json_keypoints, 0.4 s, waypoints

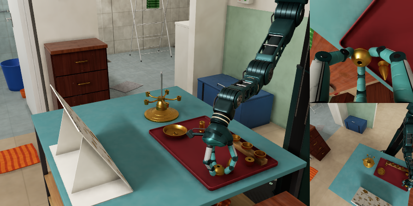R 510 487 48, -3 21 -98, -81 -57 -10, 36, tips 0 -27 152, 23 13 151, -23 13 152. Base. Camera 809 1338 677, -9 -91 -40, -99 11 -1
{"arm": {"points": [513.6, 461.9, 165.0, 533.2, 503.5, 50.6, 487.4, 471.1, 44.9], "thumb": [0.0, -26.6, 151.9], "index": [22.7, 13.1, 151.3], "middle": [-23.1, 13.4, 151.6]}, "base": [0.0, 0.0, 0.000]}

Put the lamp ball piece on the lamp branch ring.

{"arm": {"points": [539.2, 327.3, 246.1, 562.1, 356.4, 130.1, 523.1, 342.9, 126.4], "thumb": [0.0, -1.3, 139.1], "index": [-6.6, -3.7, 132.7], "middle": [6.9, -3.7, 133.5]}}
